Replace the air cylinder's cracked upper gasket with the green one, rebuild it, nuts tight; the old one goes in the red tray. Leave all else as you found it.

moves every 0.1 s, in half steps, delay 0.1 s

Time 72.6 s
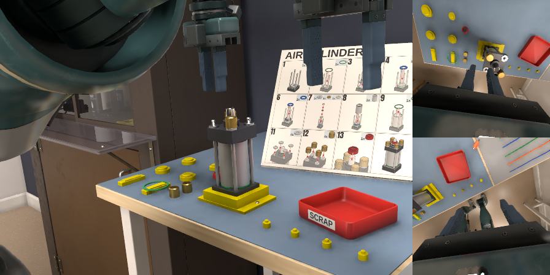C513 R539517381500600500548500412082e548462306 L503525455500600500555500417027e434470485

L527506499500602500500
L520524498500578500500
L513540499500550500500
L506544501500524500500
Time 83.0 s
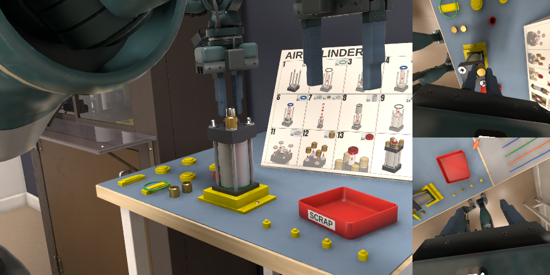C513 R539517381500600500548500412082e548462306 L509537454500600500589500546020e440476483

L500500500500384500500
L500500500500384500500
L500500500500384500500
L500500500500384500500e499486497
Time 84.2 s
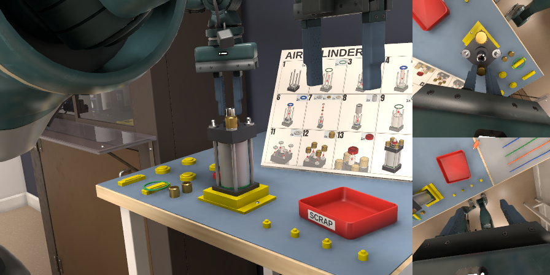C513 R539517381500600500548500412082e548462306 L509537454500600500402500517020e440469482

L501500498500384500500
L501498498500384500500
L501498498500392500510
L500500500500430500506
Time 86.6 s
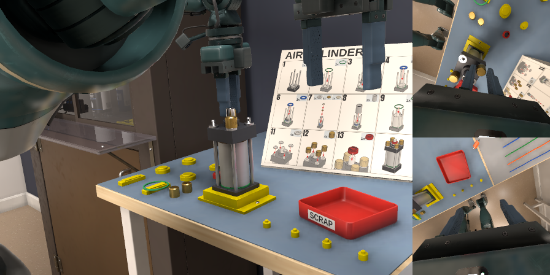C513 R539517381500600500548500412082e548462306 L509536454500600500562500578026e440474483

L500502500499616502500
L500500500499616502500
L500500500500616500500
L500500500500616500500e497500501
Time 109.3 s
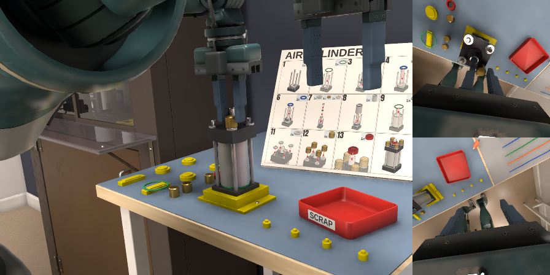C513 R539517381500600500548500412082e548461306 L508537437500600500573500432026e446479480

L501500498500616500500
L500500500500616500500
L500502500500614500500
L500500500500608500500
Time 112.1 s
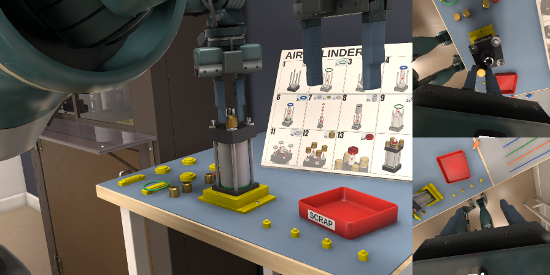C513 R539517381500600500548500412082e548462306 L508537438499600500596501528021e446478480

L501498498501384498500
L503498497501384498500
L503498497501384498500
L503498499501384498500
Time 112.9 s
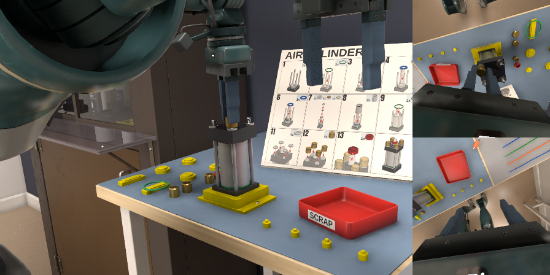C513 R539517381500600500548500412082e548462306 L508537437500600500464500593021e446475479

L502498501501384498500
L502498501500384500500
L502498501500384500500
L502498501501384498500e502482495
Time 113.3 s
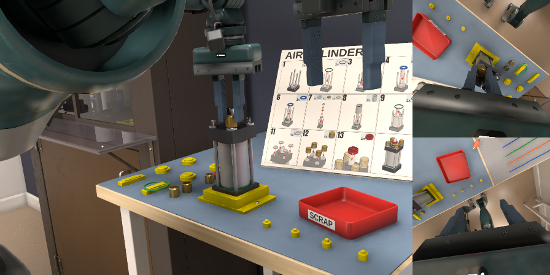C513 R539517381500600500548500412082e548462306 L508537437500600500407500536021e446473479

L502498501501384498500
L502498501501384498500
L502498501500390500510
L500498500500430500506
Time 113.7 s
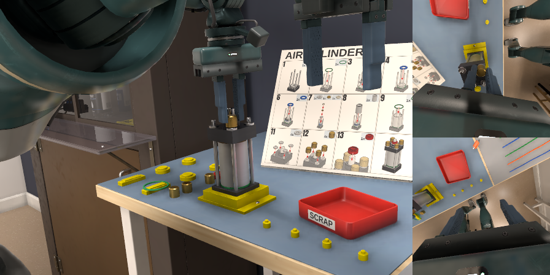C513 R539517381500600500548500412082e548462306 L508537437500600500410500456021e446471479

L498500499500472500500
hold
L499500502500508500500
L500500500500546500500
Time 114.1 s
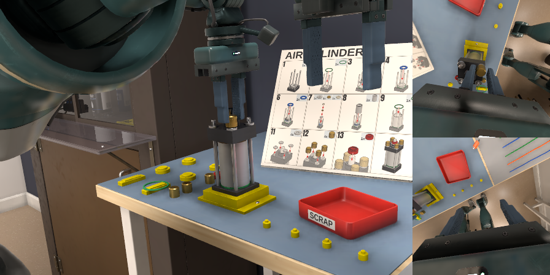C513 R539517381500600500548500412082e548462306 L508536437500600500421500438027e446470478

L500500500500588500500
L500502500500612500500
L500502500500616500500
L500500500500616500500
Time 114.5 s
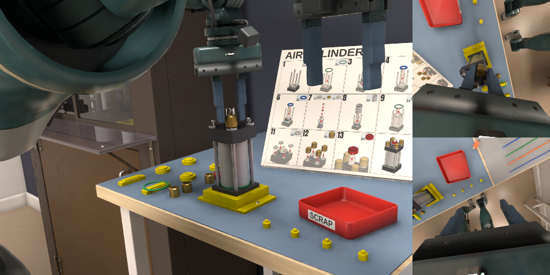C513 R539517381500600500548500412082e548462306 L508537437500600500400500495027e446471479

L500500500502616501500
L500500500502616501500
L500500500500616500500
L500500500499616502500
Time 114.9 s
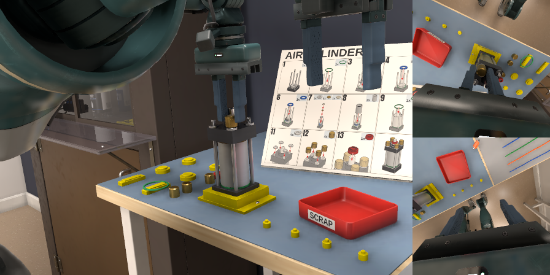C513 R539517381500600500548500412082e548462306 L508537437500600500429500570027e446474479

L500502500499616502500e500502500
L501502498500616500500
L500500500500616500500
L500500500500616500500
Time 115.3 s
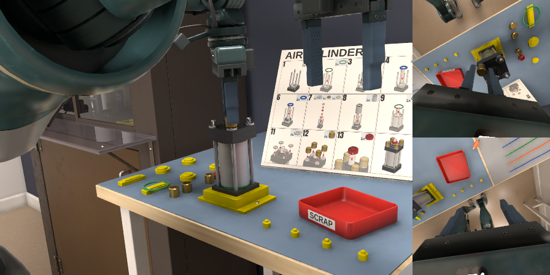C513 R539517381500600500548500412082e548462306 L508537437500600500504500600027e446475479

L502500501500614500500
L500500500499616502500
L500500500499616502500
L500500500500616500500
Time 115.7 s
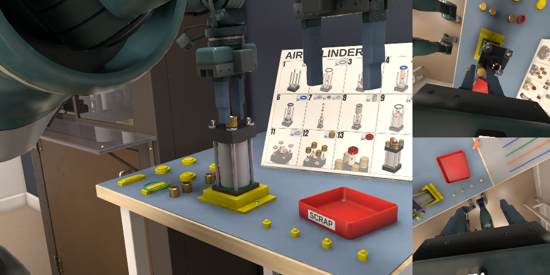C513 R539517381500600500548500412082e548462306 L508537437500600500576500565027e446477480

L500500500500616500500
L500500500500616500500
L500502500499616502500
L500502500499616502500
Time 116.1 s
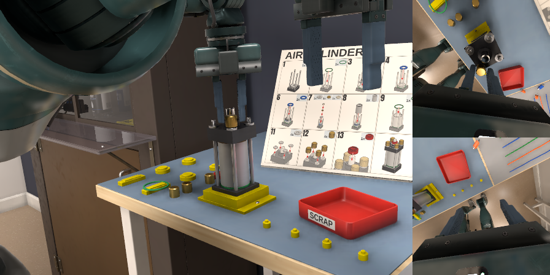C513 R539517381500600500548500412082e548462306 L508537437500600500599500488027e446479480

L500500500500616500500
L500500500500616500500e500498500
L500500500500616500500
L500500500500616500500
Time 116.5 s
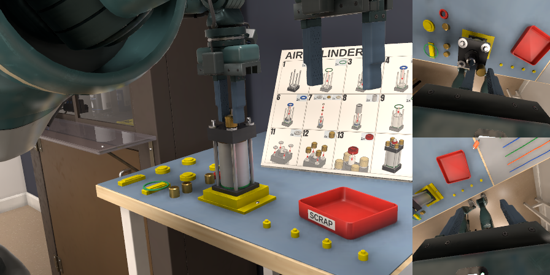C513 R539517381500600500548500412082e548462306 L508537437500600500558500418027e446480480

L500502500499616502500
L500500500499616502500
L500500500500608500500
L500500500500568500500
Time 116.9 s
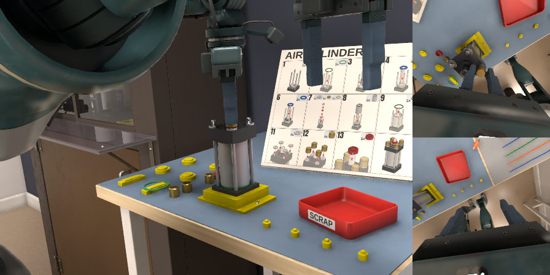C513 R539517381500600500548500412082e548462306 L509537437500600499479499402027e446481480

L500500500500528500500
hold
L500500500500500500494
hold
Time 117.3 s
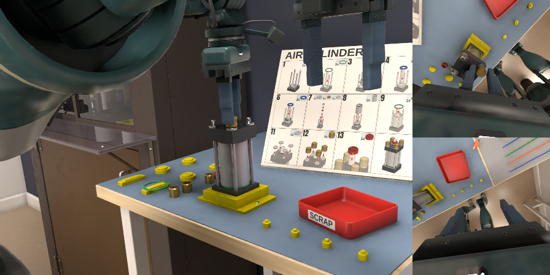C513 R539517381500600500548500412082e548462306 L509537437500600500459500409027e446481480

L500500500502498501494
L500500500500500500494
L500500500500500500500
hold
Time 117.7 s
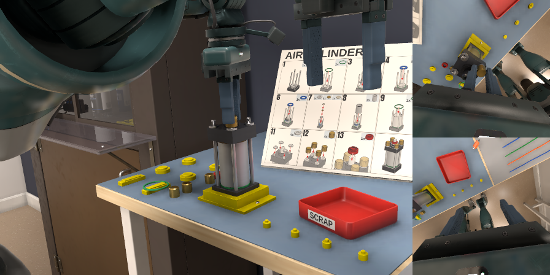C513 R539517381500600500548500412082e548462306 L509537437500600500459500409021e446481480

hold
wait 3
L500500500500454500500
L500500500501408498500
L500500500501386498500
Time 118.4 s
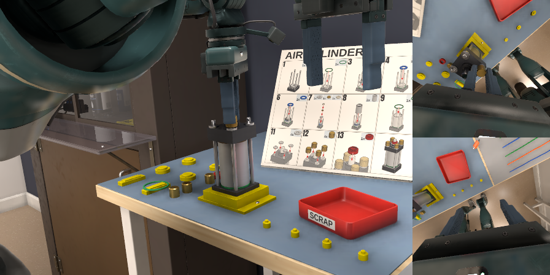C513 R539517381500600500548500412082e548462306 L509537437500600500479500402021e446481480

L498500499500384500500e497490501
L498500499500384500500
L499500497500384500500
L499500497500384500500
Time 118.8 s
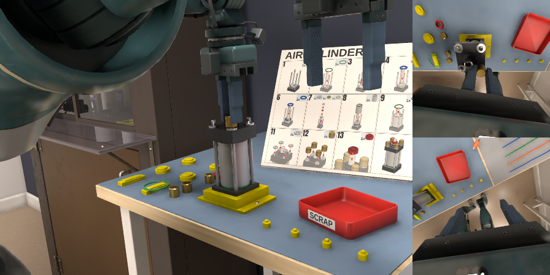C513 R539517381500600500548500412082e548462306 L508537437500600500549500413021e446480480

L501500498500384500500
L501500498500384500500
L501500498500384500500
L501500498501384498500
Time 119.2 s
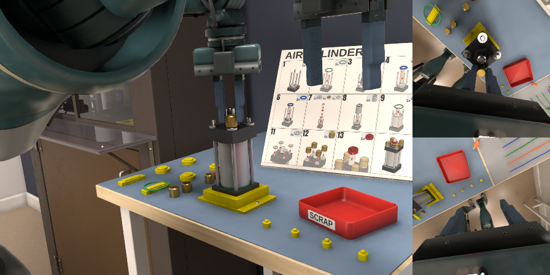C513 R539517381500600500548500412082e548462306 L508537438500600500599500488021e446479480

L501500498501384498500e501488498
L501500498501384498500
L501500498499384497500
L502500496499384497500
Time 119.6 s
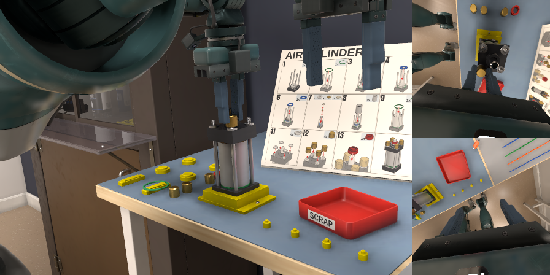C513 R539517381500600500548500412082e548462306 L508537438499600500576500565021e446477480

L503498499501384498500
L503498499500384500500
L503498499501384498500e498486499
L503498499501384498500
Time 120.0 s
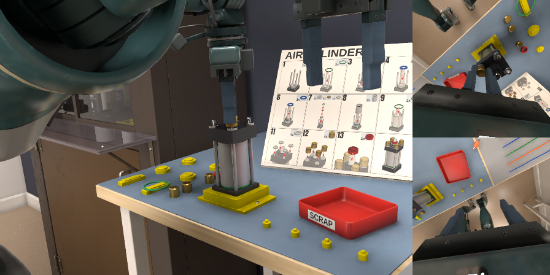C513 R539517381500600500548500412082e548462306 L508537437499600500504500600021e446477480

L503498499501384498500
L503498499501384498500
L503498499501384498500
L502498501501384498500
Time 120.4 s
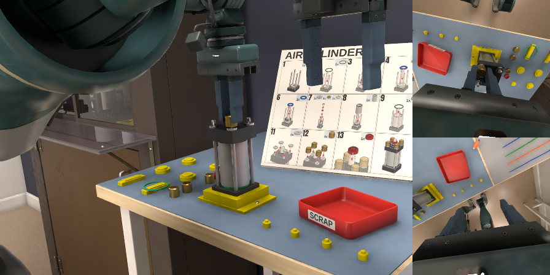C513 R539517381500600500548500412082e548462306 L508537437500600500429500570021e446474479

L502498501500384500500
L502498501500384500500e499484497
L502498501501384498500
L502498501501384498500
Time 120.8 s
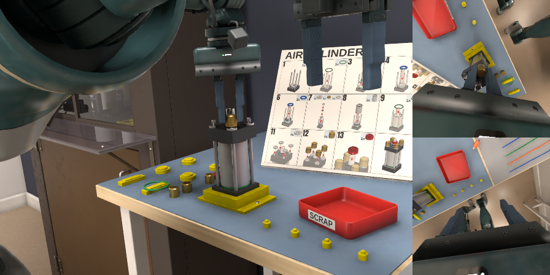C513 R539517381500600500548500412082e548462306 L508537437500600500400500495021e446472479

L500498500500392500510
L500498500500430500506
L500498500500472500500
hold
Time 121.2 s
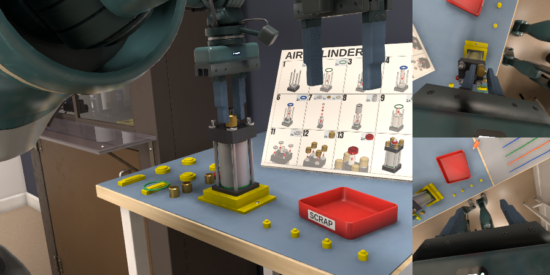C513 R539517381500600500548500412082e548462306 L508536437500600500421500438027e446470478

L500502500500508500500
L500502500500546500500
L500500500500588500500
L500500500500610500500
